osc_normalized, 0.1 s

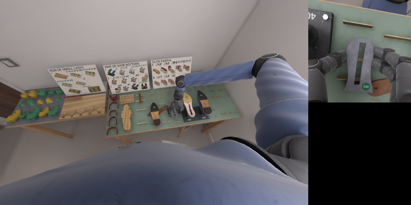R 507 -208 31, -24 -2 -97, -22 98 4, 55, tips 0 -39 176, 15 38 178, -15 39 178. Base. Camera 123 -8 943, 49 0 -87, -1 -100 0

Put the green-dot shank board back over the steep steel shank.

[0.000, -0.003, 0.024, 0.000, 0.000, 0.000, 0.48, 0.000, 0.000, 0.000, 0.000, 0.000, 0.000, 0.000, 0.000, 0.000, 0.000, 0.000, 0.000]
